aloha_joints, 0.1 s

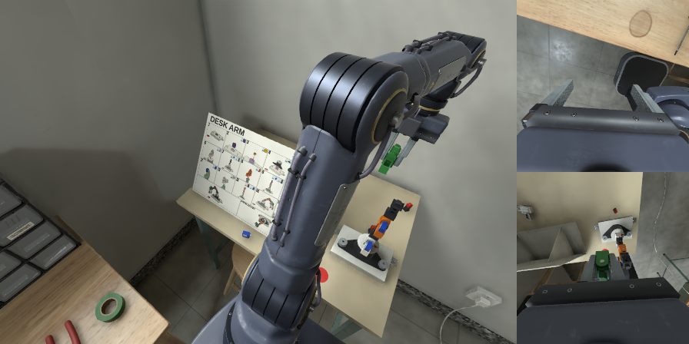R joints 87 1 -20 75 5 97 -11, -23 -577 324, 3 20 -98, -100 9 -1, 23. L joints -28 -34 -50 112 -45 85 -7, 190 470 234, 0 0 -100, 17 -99 0, 110. Torso joints 422. Base. Camera 14 -66 714, 38 -56 -74, -83 -56 0
[-0.496, -0.602, -0.881, 1.961, -0.784, 1.489, -0.121, 1.00, 1.527, 0.018, -0.348, 1.301, 0.081, 1.688, -0.200, 0.21, 0.422, 0.000, 0.000, 0.000]

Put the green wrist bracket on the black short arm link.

[-0.496, -0.602, -0.881, 1.961, -0.784, 1.489, -0.121, 1.00, 1.538, 0.020, -0.360, 1.303, 0.072, 1.692, -0.251, 0.00, 0.422, 0.000, 0.000, 0.000]
